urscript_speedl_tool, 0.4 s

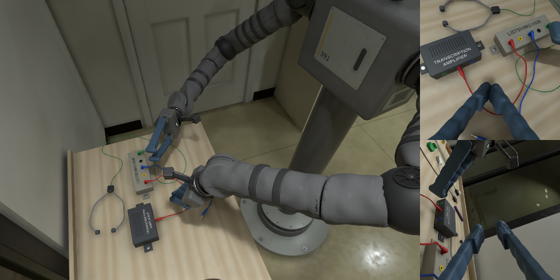R -167 644 469, -25 -11 -96, -12 -98 14, 22. L -97 719 361, -50 84 20, 29 -6 95, 0. Camera 784, 0 78 63, 100 0 0

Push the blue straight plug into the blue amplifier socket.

speedl(in_tool([0.000, 0.000, 0.000, 0.00, 0.00, 0.00]), a=5) # right
rq_move(210) # right
speedl(in_tool([-0.071, 0.023, -0.055, 0.73, -0.15, -1.09]), a=5) # left
rq_move(211) # left
